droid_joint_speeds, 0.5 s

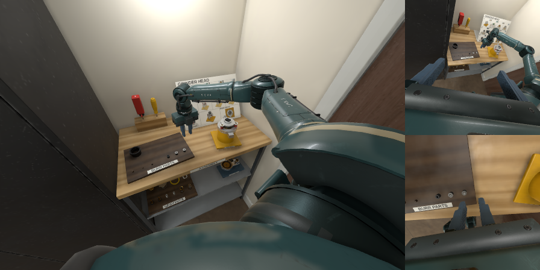R joints 86 46 -98 76 -90 79 37, 543 -308 130, 0 -1 -100, -11 -99 1, 26. L joints 115 65 -41 121 -59 91 44, 295 182 587, 54 -59 -60, -60 -77 21, 110. Torso joints 488. Base. Head -38 42. Camera 95 -52 573, 58 -46 -67, -62 -78 0

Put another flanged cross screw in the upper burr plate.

[-0.21, -0.34, -0.04, -0.17, -0.10, -0.18, -0.03, 0.77, 0.00, 0.00, 0.00, 0.00, 0.00, 0.00, 0.00, 0.00, 0.000, 0.000, 0.000, 0.000, 0.00, 0.00]
